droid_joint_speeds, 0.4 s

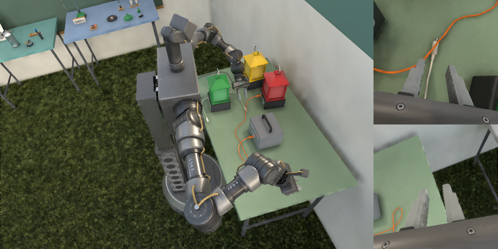R joints 43 95 -28 126 -68 -8 -57, 456 -522 407, 62 2 -79, 0 -100 -2, 23. L joints 55 56 -91 101 -38 1 -137, 441 255 76, 9 -57 -82, -99 -15 0, 33. Torso joints 871. Base. Camera 106 -873 1374, -5 60 -80, 99 -9 -13

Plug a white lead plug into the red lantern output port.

[0.00, -0.01, 0.01, 0.00, -0.01, 0.00, 0.00, 0.79, -0.05, -0.05, -0.02, -0.11, 0.05, 0.03, -0.07, 0.80, 0.000, 0.000, 0.000, 0.000]
